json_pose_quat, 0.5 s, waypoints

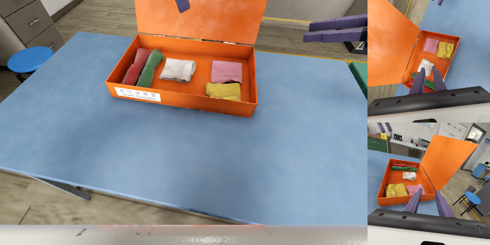R 638 -368 210, 57 72 -39, 82 -56 14, 45. L 564 6 318, 41 -26 -87, -89 -32 -33, 24. Base. Head 0 55. Camera 142 0 463, 57 0 -82, 0 -100 0
{"right": {"position": [0.638, -0.368, 0.210], "rotation": [0.201, -0.719, -0.424, -0.513], "gripper": 0.045}, "left": {"position": [0.564, 0.006, 0.318], "rotation": [0.023, -0.772, 0.583, -0.252], "gripper": 0.024}, "base": [0.000, 0.000, 0.000], "head": [-0.001, 0.959]}

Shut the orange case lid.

{"right": {"position": [0.710, -0.342, 0.211], "rotation": [0.232, -0.717, -0.275, -0.597], "gripper": 0.050}, "left": {"position": [0.598, 0.020, 0.352], "rotation": [0.089, -0.672, 0.673, -0.296], "gripper": 0.027}}
